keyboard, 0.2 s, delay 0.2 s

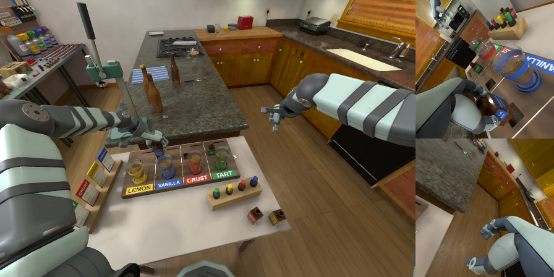R 258 390 457, 0 100 0, 22 0 98, 46, tips 12 10 104, 20 68 106, 6 68 106, -9 34 55. L -224 529 453, 1 100 -1, -98 1 -19, 31, tips 12 -17 104, 20 -61 105, 5 -61 105, -8 -36 47. Base. Camera 640, 0 71 70, 100 0 0

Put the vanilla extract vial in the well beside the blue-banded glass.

L> d1 f3 x15
